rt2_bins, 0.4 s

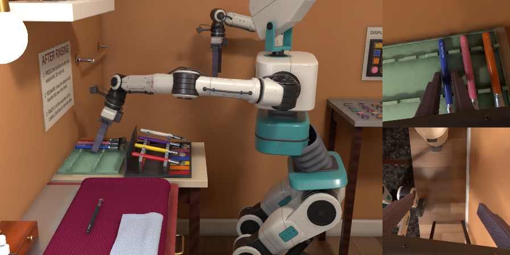R 338 -414 214, 0 0 -100, 0 -100 0, 128. L 707 185 25, 39 7 -92, 18 -98 0, 21. Base. Camera 94 1713 580, 16 -95 -28, -99 -17 1

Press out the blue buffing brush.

0 128 128 128 128 128 128 0 128 128 137 128 128 128 255 128 128 128
